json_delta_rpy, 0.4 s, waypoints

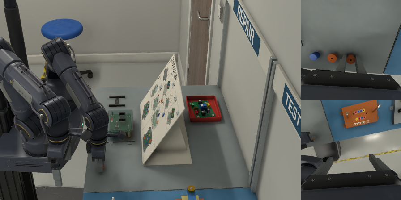R 251 -497 1065, 0 0 -100, 0 -100 0, 110. L 315 -260 866, 0 0 -100, 11 -99 0, 26. Base. Camera 596 -1493 2002, -6 83 -55, 100 7 0

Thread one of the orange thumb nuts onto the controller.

{"right": {"rotation": {"roll": 0.0, "pitch": -0.1, "yaw": 0.0}}, "left": {"position": {"x": 13.7, "y": 31.4, "z": 46.8}, "rotation": {"roll": -0.3, "pitch": -0.3, "yaw": 23.0}, "grip": 0.13}, "base": {"forward": 0.2, "left": -0.2, "turn_left": 0.0}}
